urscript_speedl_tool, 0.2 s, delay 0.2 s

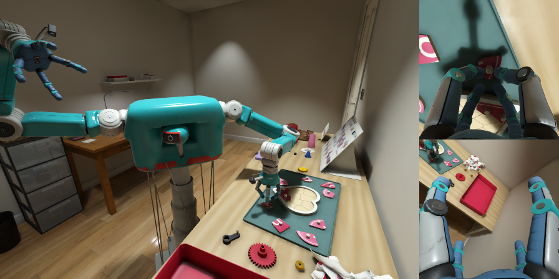R -403 -9 531, 77 53 -36, -49 12 -87, 126, tips 0 -73 123, 72 0 123, 0 72 123, -72 0 123. L 231 517 699, 0 100 1, -94 0 34, 24, tips 0 19 123, 18 0 123, 0 -18 123, -18 0 123. Base. Camera 570, -1 33 94, 100 4 0

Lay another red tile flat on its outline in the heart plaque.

speedl(in_tool([0.000, 0.000, 0.000, 0.00, 0.00, 0.00]), a=5) # right
rq_move(0) # right
set_thumb([0.000, 0.000, 0.000]) # right
set_index([0.000, 0.000, 0.000]) # right
set_middle([0.000, 0.000, 0.000]) # right
set_ring([0.000, 0.000, 0.000]) # right
speedl(in_tool([0.002, 0.001, 0.057, 0.00, 0.00, 0.00]), a=5) # left
rq_move(224) # left
set_thumb([0.000, -0.010, 0.000]) # left
set_index([-0.013, 0.000, 0.000]) # left
set_middle([0.000, 0.013, 0.000]) # left
set_ring([0.013, 0.000, 0.000]) # left
set_base([0.000, 0.000, 0.00])
